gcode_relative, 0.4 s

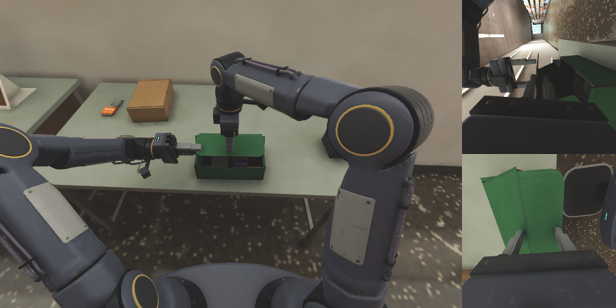R 485 5 997, 0 0 -100, -100 2 0, 66. L 463 104 977, -3 -100 1, 17 -1 -99, 14. Base. Head 0 50. Camera 50 1 1449, 64 0 -77, 0 -100 0

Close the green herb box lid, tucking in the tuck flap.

T1 G91 G1 X-0.1 Y0.4 Z0.0
T2 G91 G1 X6.1 Y47.8 Z-3.9 A3.3 B-4.7 C-2.4 S53.9
